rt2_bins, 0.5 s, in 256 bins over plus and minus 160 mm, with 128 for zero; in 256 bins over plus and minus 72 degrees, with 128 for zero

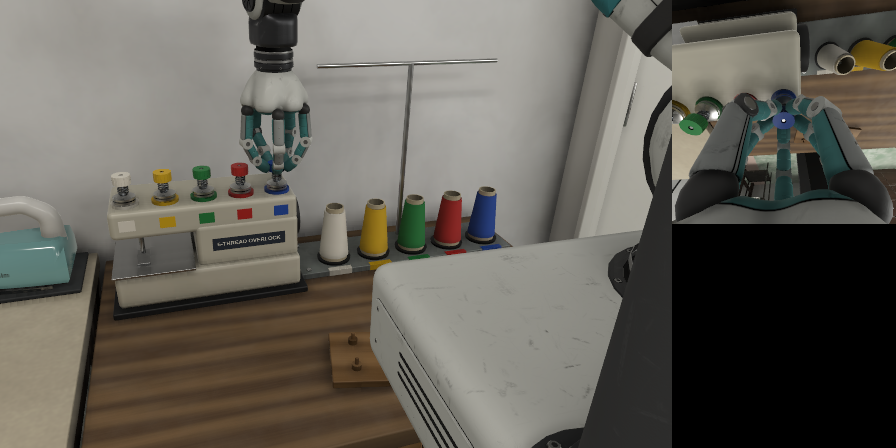R 681 195 225, 0 0 -100, -85 -52 0, 21, tips 0 -18 146, 17 -6 147, 11 15 147, -11 15 146, -18 -6 147. Base. Camera -156 340 524, 86 -26 -44, -28 -96 2

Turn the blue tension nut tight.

0 128 129 128 128 128 125 200 128 118 130 140 124 130 136 137 130 121 137 131 117 124 130 128 128 128
